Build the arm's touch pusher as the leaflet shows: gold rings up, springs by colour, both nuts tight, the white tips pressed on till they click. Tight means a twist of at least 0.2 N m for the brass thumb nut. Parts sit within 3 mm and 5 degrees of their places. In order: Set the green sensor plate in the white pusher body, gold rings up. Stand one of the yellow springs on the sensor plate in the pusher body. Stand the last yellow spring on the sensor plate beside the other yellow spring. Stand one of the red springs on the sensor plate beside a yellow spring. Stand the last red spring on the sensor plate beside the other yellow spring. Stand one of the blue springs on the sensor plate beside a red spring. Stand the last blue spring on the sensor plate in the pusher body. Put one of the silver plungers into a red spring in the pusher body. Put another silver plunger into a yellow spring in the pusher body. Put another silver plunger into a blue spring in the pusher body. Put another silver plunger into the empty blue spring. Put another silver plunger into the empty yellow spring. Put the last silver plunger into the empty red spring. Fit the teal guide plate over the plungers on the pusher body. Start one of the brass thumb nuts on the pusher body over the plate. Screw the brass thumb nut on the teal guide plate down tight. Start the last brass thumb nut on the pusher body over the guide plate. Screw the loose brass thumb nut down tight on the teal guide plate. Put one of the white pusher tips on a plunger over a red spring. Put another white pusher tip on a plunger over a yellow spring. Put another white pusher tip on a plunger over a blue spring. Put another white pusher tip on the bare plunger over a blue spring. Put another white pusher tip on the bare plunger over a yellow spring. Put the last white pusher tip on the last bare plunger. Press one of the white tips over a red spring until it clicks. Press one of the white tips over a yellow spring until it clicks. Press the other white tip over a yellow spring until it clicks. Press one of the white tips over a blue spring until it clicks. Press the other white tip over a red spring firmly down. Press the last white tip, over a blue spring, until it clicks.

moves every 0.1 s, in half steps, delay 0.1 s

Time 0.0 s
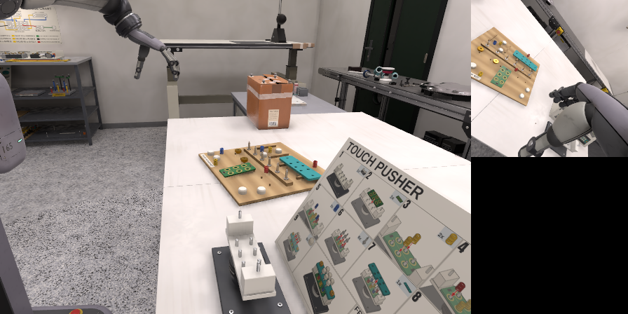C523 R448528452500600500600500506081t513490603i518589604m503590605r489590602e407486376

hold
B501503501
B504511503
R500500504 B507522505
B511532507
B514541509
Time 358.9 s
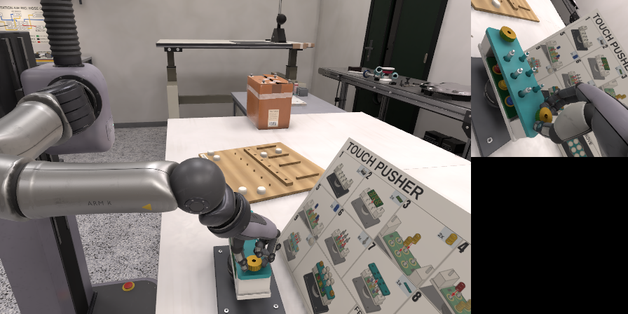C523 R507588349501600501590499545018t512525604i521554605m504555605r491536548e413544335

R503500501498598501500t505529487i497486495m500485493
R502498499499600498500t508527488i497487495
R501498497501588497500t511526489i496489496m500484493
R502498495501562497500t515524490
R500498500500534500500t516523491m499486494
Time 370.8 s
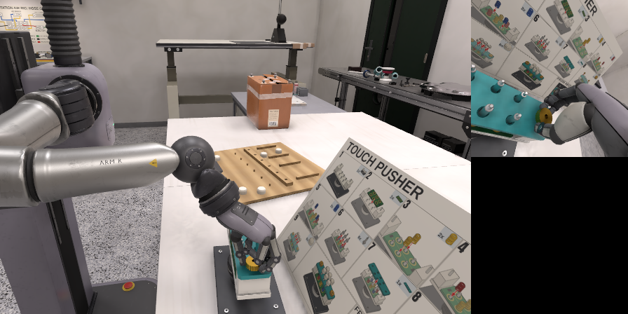C523 R508587349501600500595499470020t510523604i521554605m505556605r492536547e412542335

Rt500498500i500503500m500503500
Rt500497500i500504500m500504500
Rt502494500i499506500m500504500r500498504
Rt503496500m500502500r500499504
Ri499502500r500499504
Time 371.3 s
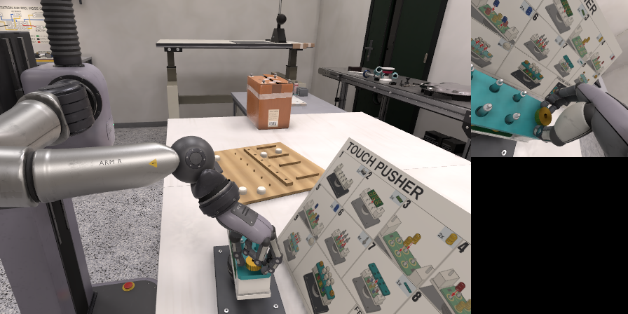C523 R508588349501600500595499470031t510518604i521560605m505561605r492535549e412542335

Rr500499504
Rt501500500r500499504
Rr500499503
R501498502500496500500
R501498502500474500500
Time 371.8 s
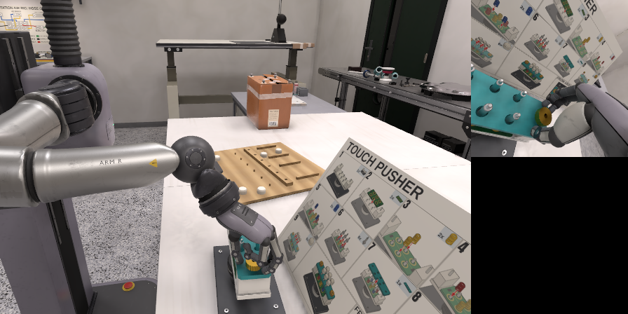C523 R508588349501600500595499470032t512517604i520561605m505562605r492534555e412542335

R498498501500448500500
R498498501500420500500
R500498500500402500500
R503498501499402498500
R503498501499412498500
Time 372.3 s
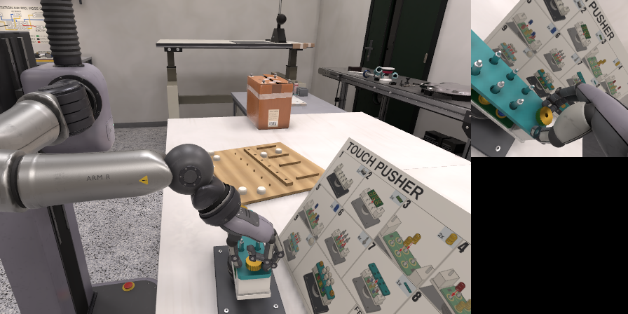C523 R507588349500600500598500520032t512517604i520561605m505562605r492534555e412543335

R501498504499440498500
R501496504499468498500
R499498503
hold
hold
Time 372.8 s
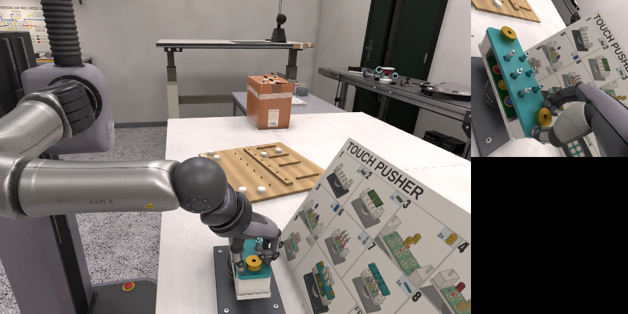C523 R508587349501600500585499552032t512517604i520561605m505562605r492534555e415543335

Rt500501500i500498500m501498500
Rt500510500i500495500m501495500
Rt500505500i500495500m500495500
Rt500504500i500494500m500494500
Ri499498500m500498500
Rt502516496i499493498m500493497r500500499
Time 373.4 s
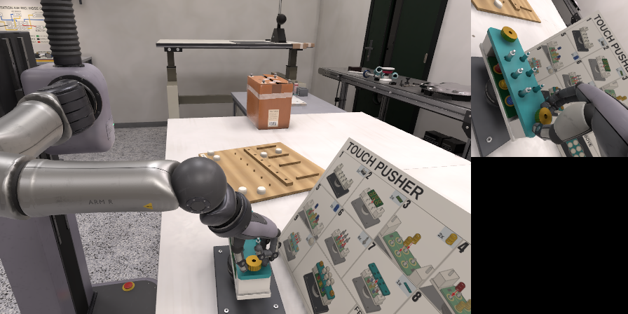C523 R508587349501600500585499552022t512521605i520556606m505557606r492534555e415543335

Rt503529489i498487496m499487494r500500498
Rt504535484i498484494m499483492r500500497
Rt504533484
R501500502t504534484i497482493m500482492r500500498
Rr500500498
Rt503532484m499483492r500500498
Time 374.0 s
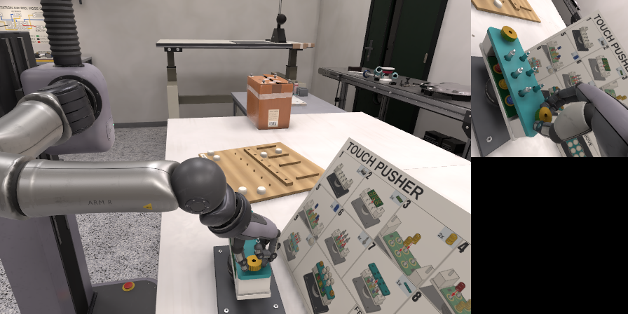C523 R508588349501600500585499552018t513524604i521555605m507556605r492534551e415543335

Rt502531485i497484494m498484493r500500498
Rt502529487i498486495m498485493r500500498
Rt502527488m499486494r500501498
Rt502527489i497486495
hold
R501500502500518500500r500501499
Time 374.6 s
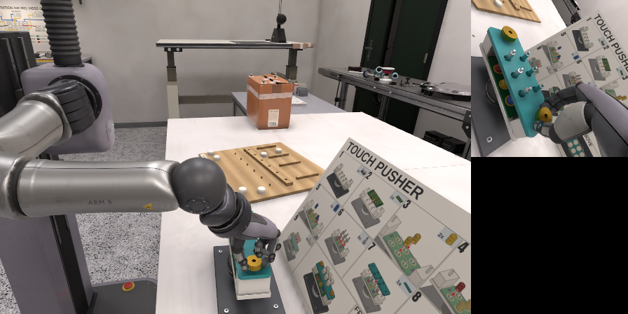C523 R508588349501600500585499552018t513524604i520555605m504555605r492535548e415543336

R501500502500542500500
R501500502500572500500
R500500500501594502500
R502500499500600500500
R501500497500592500500
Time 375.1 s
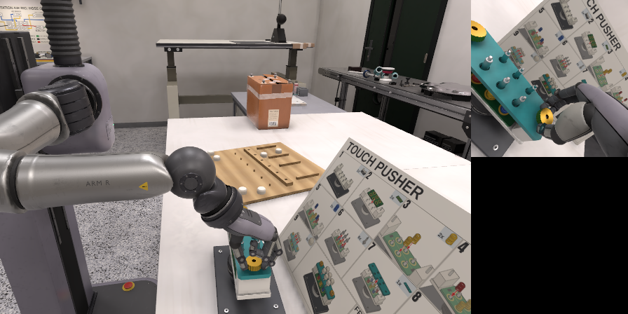C523 R508588350500600500600500502017t504525603i520553605m504557605r492535547e411542335

R501498496499572498500t513526490i498489497m500484494r499501499
R500498494499544498500
Rt517523491i497489496m500487494
Rt516520493i497489496m500490496
Rt517518494i497490496m500492496
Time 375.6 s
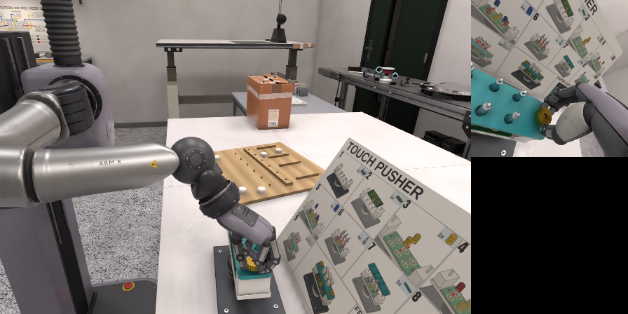C523 R508588349501600500595499470016t504526603i521554605m505554605r491536546e412542335

Rt517516495i497491497m500492497
hold
Rt517518494i497488496
R499498509t515520493i497486495m500493497
Rt514522491i497484494m500493497
Rt514523491
Ri497483494
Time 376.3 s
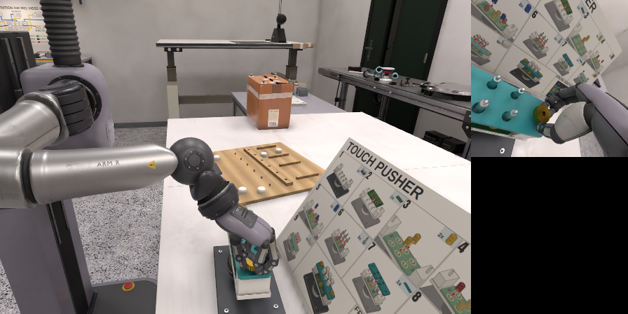C523 R507588348501600500595499470015t509527603i519556605m505552604r491536546e412542335

Rt515524490
R502498512t515523490
Rt512519493i498486496m500494498
Rt505507498i500495499m500498499
Rt500499500i500501500m500501500
Rt501498500i500502500m500502500
Rt502497500i500503500m500502500
Rt502496500i500504500m500503500
Rt504493501i500505500m500507500r500499504
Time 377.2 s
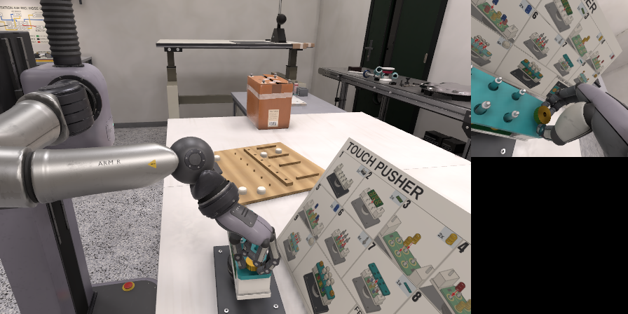C523 R507588348501600500595499469022t508523603i520560606m505556605r491536546e412542335

Rt504494501i500502500m501506500r501497505
Rt503496501m501505500r501498506
Rt502499500m500501500r500499505
Rr500500504
Ri500499499
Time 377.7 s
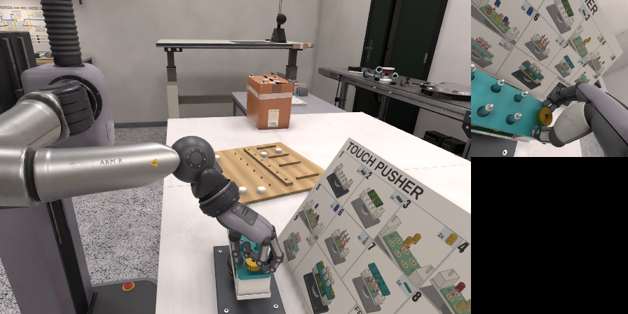C523 R508588349501600500595499470033t512517604i520563606m505562605r492534554e412542335

R499498503500496500500
R499498503500478500500e496496499
R500498500500452500500
R500500500500424500500
R500498500500404500500
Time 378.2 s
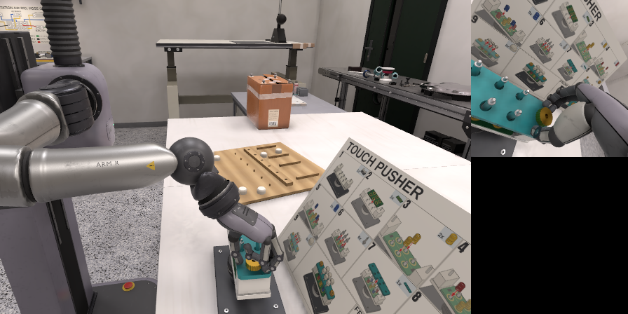C523 R507588349500600500599500488032t512517604i519562605m505562605r492534555e411542335

R501498502499400498500
R501496502499410498500
R501498504501436497500
R501496504501466497500
R501498502500486500500
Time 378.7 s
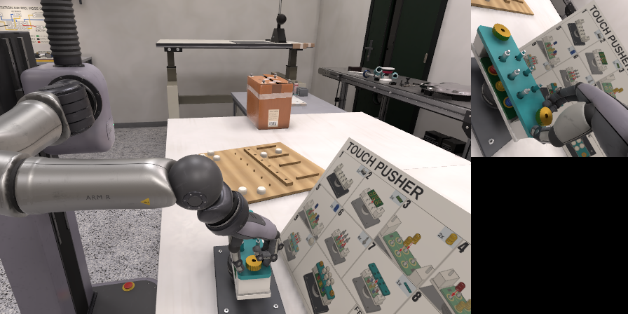C523 R508588349500600501587499550032t512517604i519562605m505562605r492534555e415542335

hold
hold
Ri500501500
Rt500508500i500493500m500492500
R499500503t500504500i500499500m500499500
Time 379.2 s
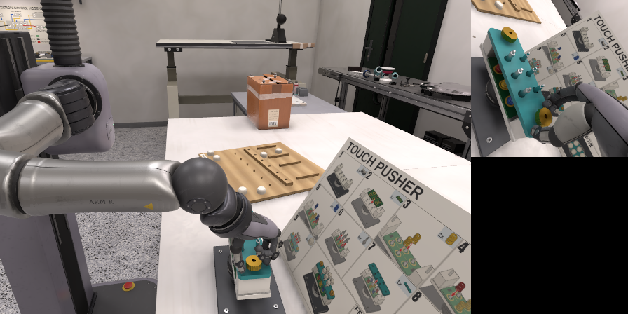C523 R508588349500600501585499553029t512519604i520561605m505560605r492534555e415542335

Rt501515496i500494499m500494498r500500498
Rt500499500i500497500m500500501r500500501
Rm500501501r500500501
Rt501505499i500499500m500497499r500500501
Rt502520494i499493498m500491496r500500498
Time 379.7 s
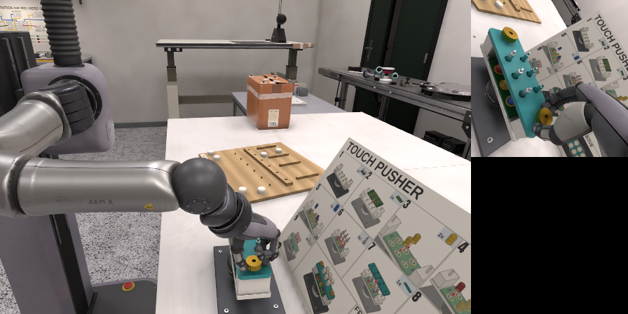C523 R508588349500600501585499552023t512522604i520556605m505558605r492534556e415542335

Rt503525491i499491497m500489495
Rt502519494i499492498m500492497r500500497
Rt502521492i499491497m499490496
Rt502522492i499490497r500500498
Rt502525491i499488497m499487496r500500498
Rt502526489i498487496m500486495r500500498
Rt502527489r500500498
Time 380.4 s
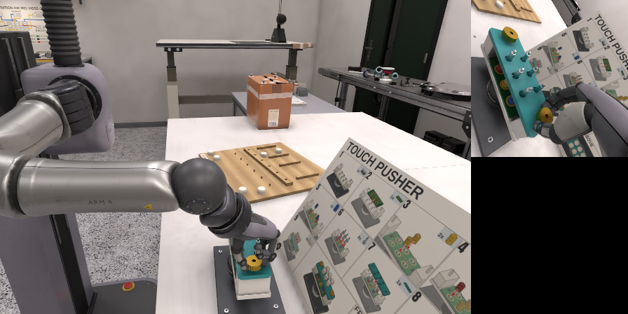C523 R507588349500600501585499552019t513524604i520555605m505556605r492534550e415542335

Rt502528488r500500498
Ri498486495m500486494r500501498
R501498502500516500500t503529487r500501498
R501500502500540500500t503530487
R501500502500570500500t503531486m499485494r500501499
R501500502500592500500i498486495
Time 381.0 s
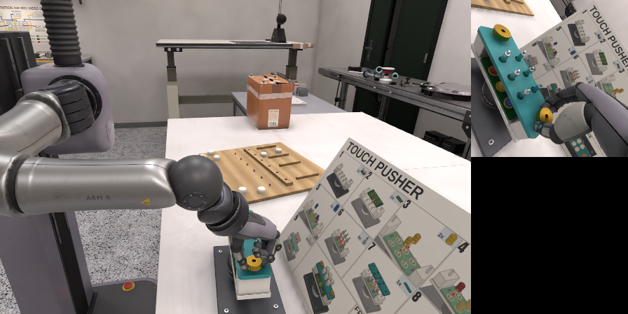C523 R507588349500600501594500533018t510525604i520554604m505557605r492535548e412542335

R502498499500600500500
R501498497500594500500t510532485i498486495m500483492
R503498497499576498500t514532485m500482492
R501498496499546498500t517531486i497489496
Rt520529487i497492497
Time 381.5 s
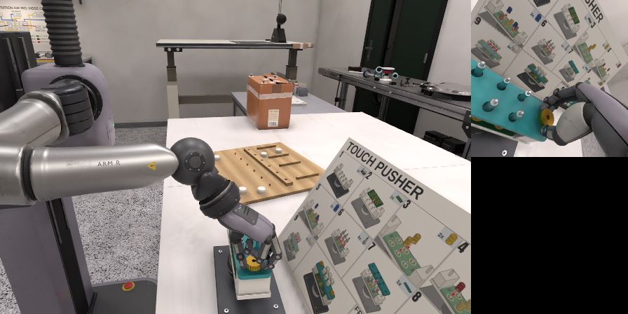C523 R508588350501600501596499473014t500527602i521550604m508557605r492536547e412541335

Rt521526489i497494498m497485494
Rt522524491i497495498m497486495
Rt523522492m497487495
Rt513514497i498496499m498492497
Rt494504498i500498499m500498499
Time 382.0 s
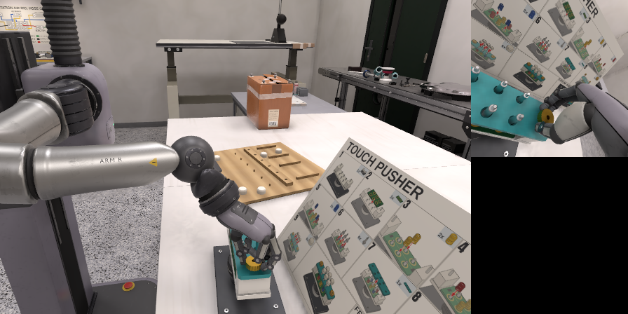C523 R508588351501600501596499471013t519529603i520551604m506558605r492536547e412541335

Rt486496500i501501500m501501500
Rt488495500i501503500m501503500
Rt491497499i501504500m501503500
Rt494494498i500506500m501505499r500500501
Rt500493500i500507501m499503500r500499504
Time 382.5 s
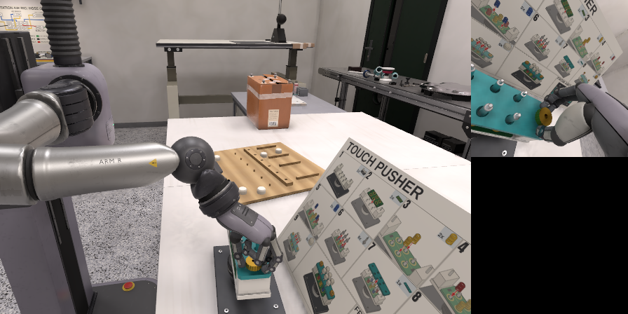C523 R508588349501600500595499470026t504521603i522556604m507562605r492536547e412541335

Rt505496501i499507501m498500500r500499504
Rt507499501i498503500r500499505
Rt506501501i498500500r500499504
R501494502r500499504
R501480502
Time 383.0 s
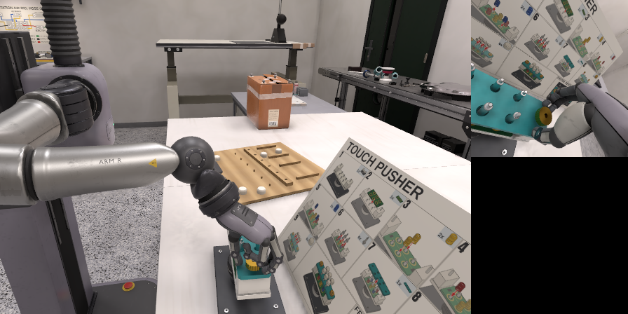C523 R508588349501600500595499470032t511517604i520562605m505562605r492534554e412541335

R501468502t501500500
R499466503t501500500
R499470503
hold
hold
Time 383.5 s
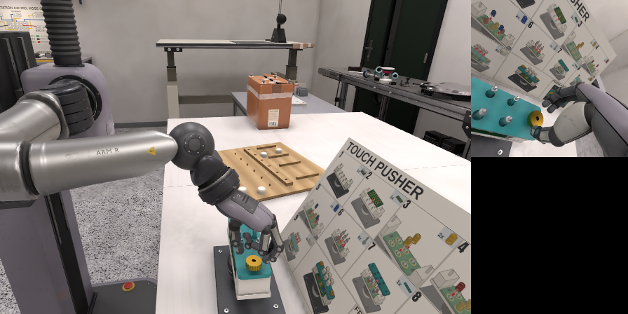C523 R507582349501600501595499470032t512517604i520561605m505562605r492534556e412541335

hold
hold
hold
R500498500
R502498499
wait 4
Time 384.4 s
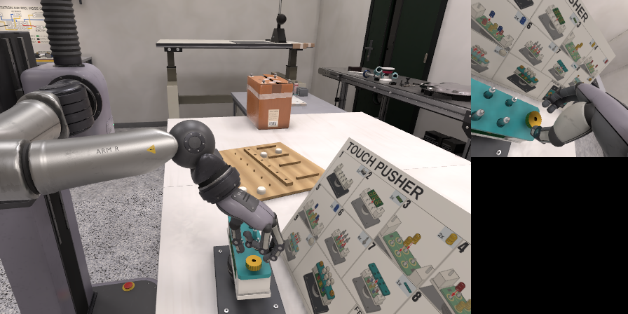C523 R508581349501600500595499470032t512517604i520561605m505562605r492534556e412541335

Rt500498500i500503501m500498499
Rt500491501i498511502m499487492
Rt500481501i496520501m499479478
Rt501476499i496523498m500478466
Rt501481498i495516497m501488468
Rm501496483
Rt500496499m500498494
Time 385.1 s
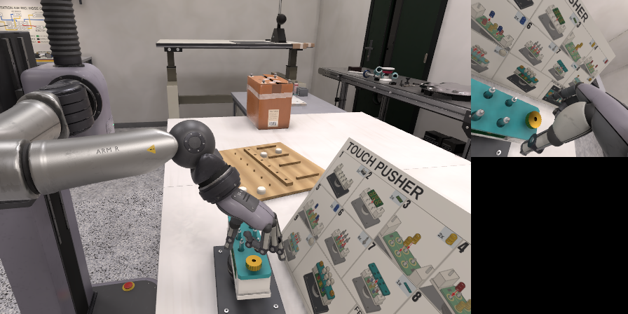C523 R508581349501600500595499470058t513491604i514587605m505536567r492534556e412541335

Ri499502499m500500497
hold
R499486503m500501498
R499468503
R499458503
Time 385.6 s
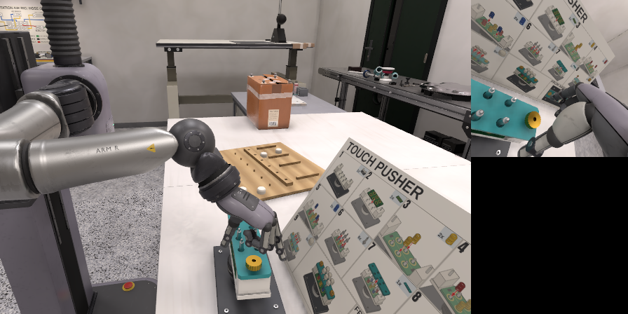C523 R508579349501600500595499470060t513489603i513586605m505537563r492534556e412541335

R501460502
R501474502
hold
hold
hold
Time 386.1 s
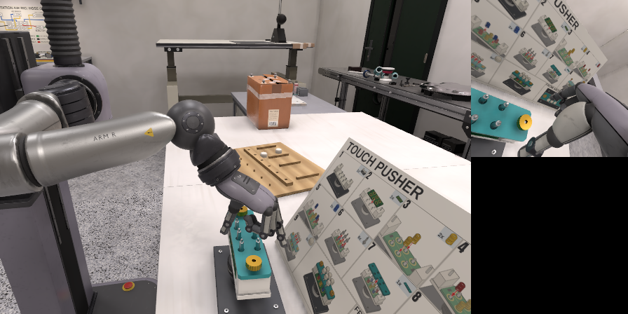C523 R508574349501600500595500470060t513489603i513586605m505537563r492534556e413541335

hold
B500504500
B501513500
R499496504 B501524500
B502535500
B502544500
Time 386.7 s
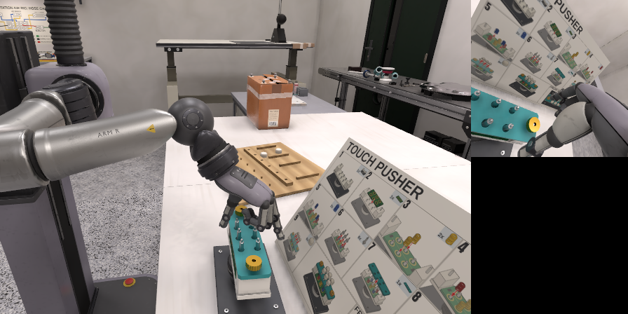C523 R506574358501600501595500470060t513489603i513586605m505537563r492534556e412541345

B502552500
B502558500
B503562500
B503564500
B503565500
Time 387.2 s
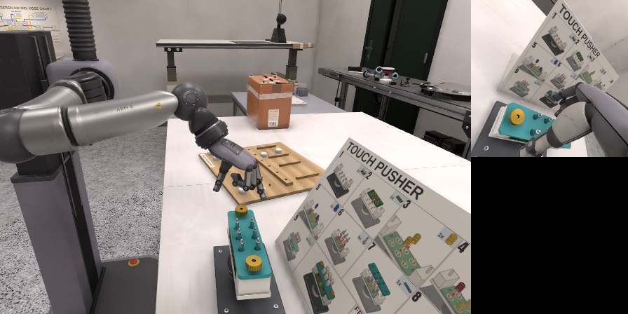C523 R501574390501600500595499470060t513489603i513586605m505537563r492534556e407541377

B503565500
B503562500
B503557500
B503550500
B502542500
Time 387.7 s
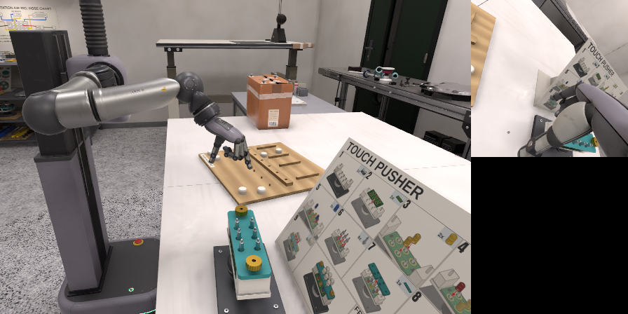C523 R496574423501600500595499470060t513489603i513586605m505537563r492534556e402541409

B501533500
B501523500
B501512500
B504503500
B511499500
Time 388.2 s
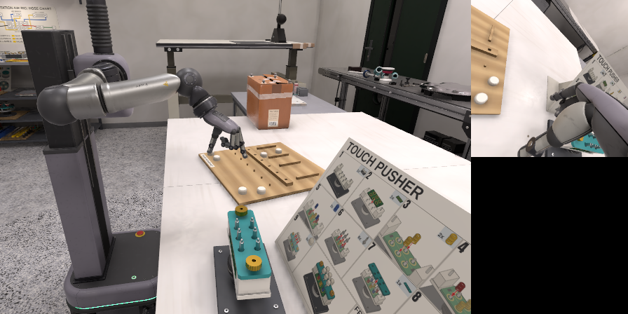C523 R495574433501600500595499470060t513489603i513586605m505537563r492534556e400541420

B517499500
B515500500
hold
hold
hold
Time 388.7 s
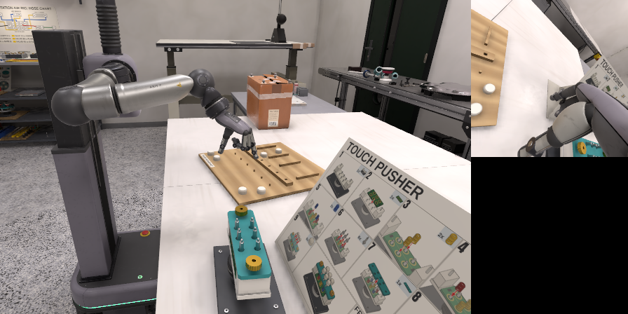C523 R501574434500600500595500470060t513489603i513586605m505537563r492534556e406541421

hold
hold
hold
hold
hold
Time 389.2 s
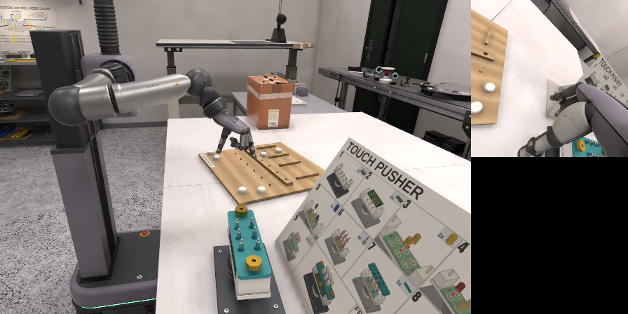C523 R500574434501600500595500470060t513489603i513586605m505537563r492534556e406541420

R514506535500498500500t500507501i500492500
R528514569t500512501i500488500
R541522600500496500500t500514501i500488500
R547526611500496500500t500512500i500488500
R548526614500494500500t500512500i500489500
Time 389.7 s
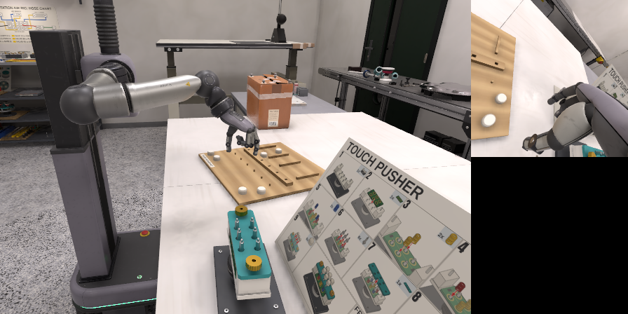C523 R507577449501600501596500472038t513504605i513572605m505537563r492534556e416540422

R549526616t500511500i500495500
R547526617500494500500t500504500i500496500
R548526619t500503500
R547524617499494498500t500502500
R547524617499494498500t500507499i500492499m500500499r500500499
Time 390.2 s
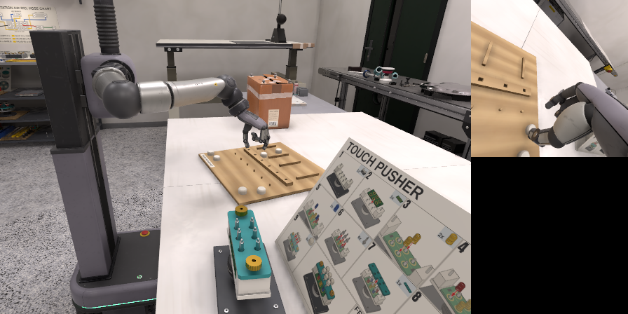C523 R518583475500600500597500476024t513513605i513564605m505537563r492534556e437538430

R547526617t500502500i500499500r500501500e593506565
R549526616500496500500i500501500r500501500e589510573
R549526616500494500500r500500501e583512579
R547524617m500500501e578508585
R547524617501494497500e568512591
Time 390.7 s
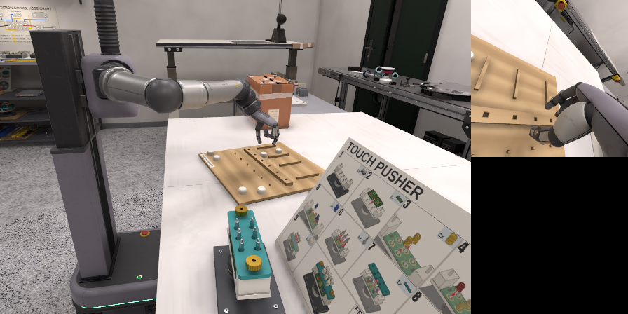C523 R529590501500600500598500480022t513516605i513563605m505537562r492534556e457540447

R547524617501494497500
R547526617499494498500
R547526615499494498500
R545524611
R540524603502496499500e528520605
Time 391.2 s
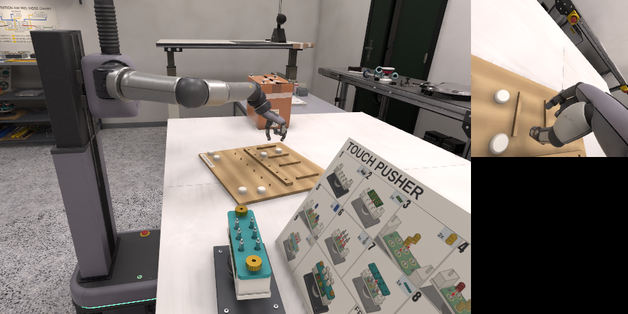C523 R540596527500600500599500484022t513516605i513563605m505536563r492534556e469542471

R529530577e516524581
R517534549499498498500e506524555
R508524523499498498500
hold
hold
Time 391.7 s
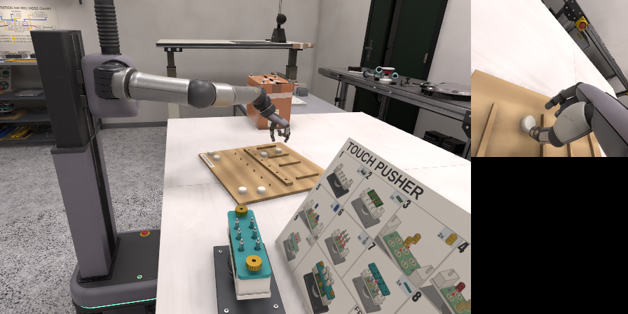C523 R544602538500600500599500485022t513516605i513563605m505536563r492534556e472546483

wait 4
R497498499
hold
hold
hold
R497520499
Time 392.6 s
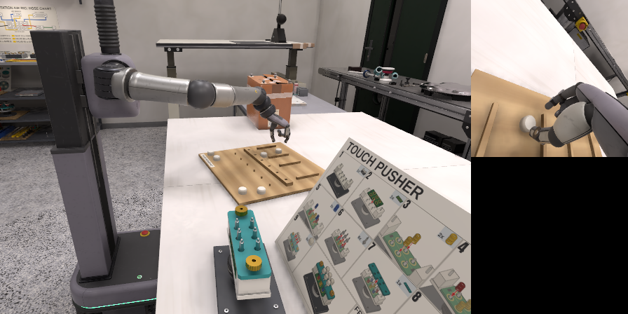C523 R544602537500600500599500485022t513516605i513563605m505536563r492534556e472546483

R496540495
R494554496
R497548499
R498532501
hold
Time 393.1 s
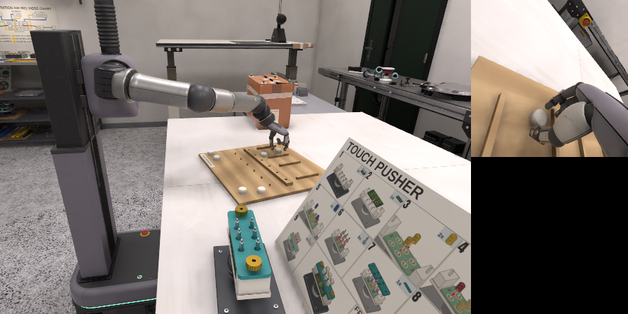C523 R544612537500600500599500485022t513516605i513563605m505536563r492534556e471550484

hold
hold
Rt500505500i500496500
hold
Rt500505500i500496500
Rt500504500i500496500
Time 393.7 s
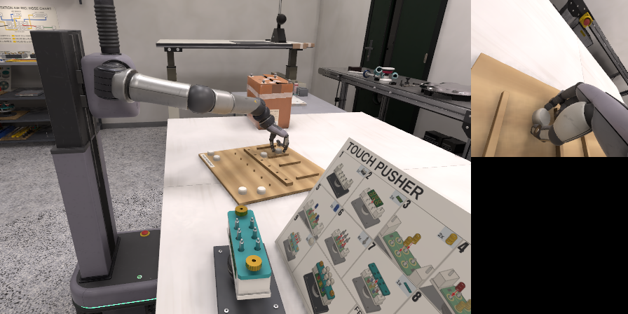C523 R544612536500600500599500485016t513520605i513560605m505536563r492534556e471550484

Rt500504500i500496500
Rt499500500i499498500
Rt500504499i500497499m500500499r500500499
Rt500508498i501492498m500500497r500500497
R498496501t501509498
R498482501t501509498i501492498m500500497
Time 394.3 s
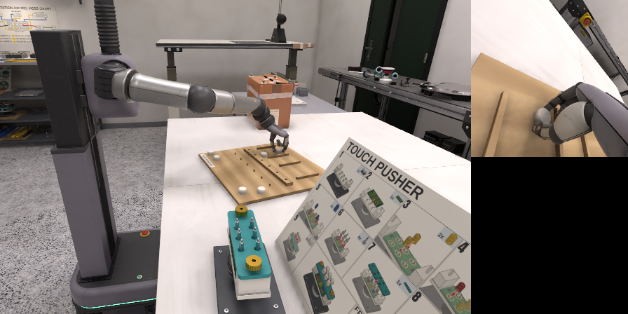C523 R544612536500600500599500485012t513522604i513557605m505537560r492534554e471550484

R497464499m500500497r500500498
R492446482498502501500t500506499i500495499r500500498e499482473
R484436461498504501500t500504499i500497499m500500497r500500498
R477444428500506500500r500501498
R472458402500508500500m500500499
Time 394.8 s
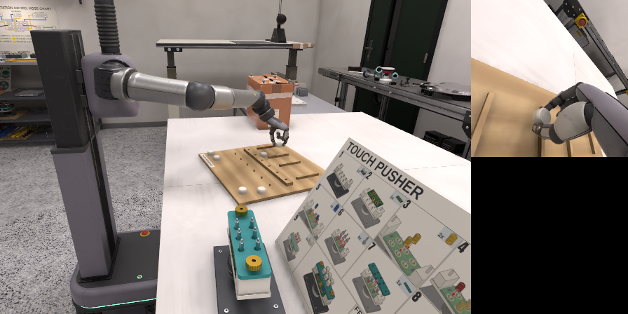C523 R542601530501600500599499483013t513522604i513558605m505537556r492534551e470545475

R466472385500510500500i501495499
R465476381501512502500t500505499i501494499e457484396
R464476379501512502500t500506499i501493499r500500499e450490401
R465476381501510502500t501507499i501492499m500501499r500501499e444490405
R467476380500510500500t501508498m500501498r500501498e440492413
